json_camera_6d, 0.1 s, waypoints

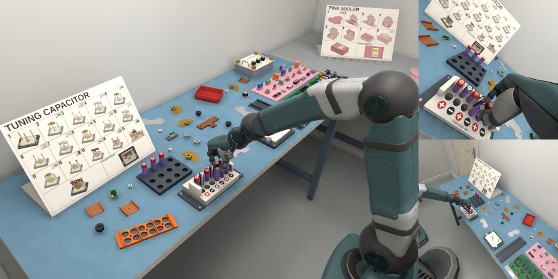R 27 84 1068, -3 80 60, -68 -46 57, 11, tips 15 29 124, 16 65 126, 7 45 63. Base. Camera 797, 3 -80 -60
{"arm": {"position": [0.027, 0.084, 1.068], "rotation": [-0.733, 0.394, -0.554, -0.679, -0.459, 0.573], "gripper": 0.011, "thumb": [0.015, 0.029, 0.124], "index": [0.016, 0.065, 0.126], "middle": [0.007, 0.045, 0.063]}, "base": [0.000, 0.000, 0.000]}

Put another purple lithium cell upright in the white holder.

{"arm": {"position": [0.028, 0.083, 1.067], "rotation": [-0.736, 0.397, -0.548, -0.676, -0.461, 0.575], "gripper": 0.013, "thumb": [0.016, 0.028, 0.124], "index": [0.016, 0.066, 0.126], "middle": [0.007, 0.045, 0.070]}, "base": [0.000, 0.000, 0.000]}
